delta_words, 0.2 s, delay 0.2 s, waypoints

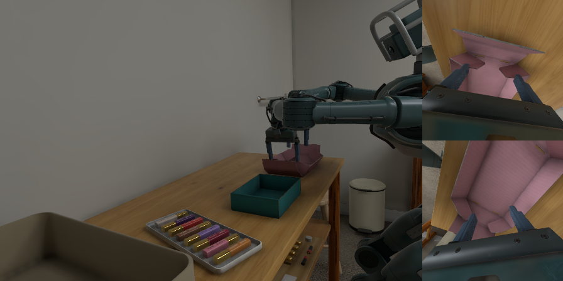R 372 235 1240, -1 100 0, -99 -1 -15, 72. L 274 257 1096, 13 98 18, -82 0 57, 99. Base. Camera 1113, -1 15 99, 100 7 0

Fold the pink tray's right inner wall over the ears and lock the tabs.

R right 39 up 22 away 55 cw 17 L down 6 near 1 tipnear 2 tipleft 1 open 1 B500500500
